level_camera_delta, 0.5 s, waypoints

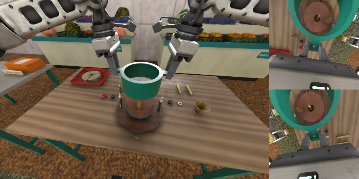R 128 178 298, -14 99 2, 13 0 99, 29. L -75 178 324, 14 99 -2, -13 -1 -99, 29. Base. Head 3 41. Camera 440, 0 66 75, 100 0 0

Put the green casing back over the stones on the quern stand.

R500595500500501500471 L500595499500500500490 B500500500
